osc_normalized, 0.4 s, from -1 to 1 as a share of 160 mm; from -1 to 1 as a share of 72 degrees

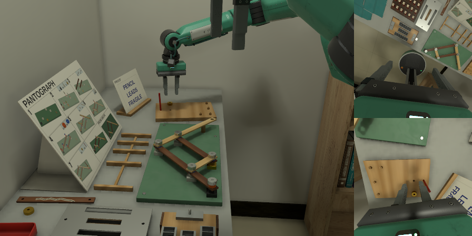R 456 -635 885, 0 -1 -100, 100 -1 0, 33. L 493 73 1237, 0 0 -100, 0 -100 0, 110. Base. Camera 723 698 1361, -20 -90 -40, -98 21 0

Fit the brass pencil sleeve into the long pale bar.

[-0.053, -0.441, -0.055, -0.001, -0.001, -0.077, 0.41, 0.000, 0.000, 0.000, 0.000, 0.000, 0.000, -1.00, 0.000, 0.000, 0.000]
